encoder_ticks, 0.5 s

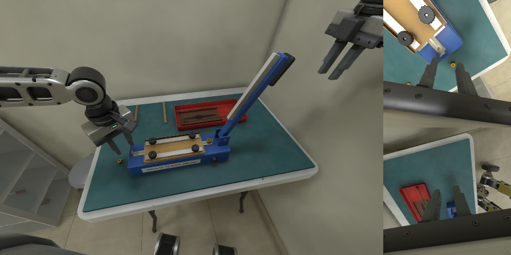R joints 120 38 -112 67 -67 96 -84, 532 -284 324, 0 0 -100, -94 -34 0, 24. L joints 107 67 -117 127 88 -77 -65, 344 261 133, 1 0 -100, -83 55 -1, 34. Torso joints 364. Base. Head 9 47. Camera 119 13 497, 67 11 -73, 16 -99 0
3413,2482,768,2815,1280,3142,1090,24,3262,2813,716,3491,3049,1177,1306,34,364,0,0,2048,2152,2581

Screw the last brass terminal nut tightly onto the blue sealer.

3414,2481,769,2812,1281,3145,1089,24,3204,2877,660,3433,2979,1244,1864,34,362,0,0,2048,2151,2580
